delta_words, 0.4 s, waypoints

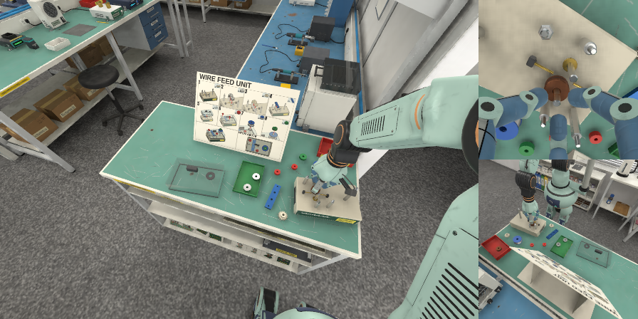R 277 602 319, -1 100 1, -98 -1 18, 24, tips 0 -20 147, 17 10 147, -17 10 147. Base. Camera 1525, 0 82 58, 100 0 0

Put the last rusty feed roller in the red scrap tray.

R down 21 tipaway 0 open 1t500500500i500500500m500500500
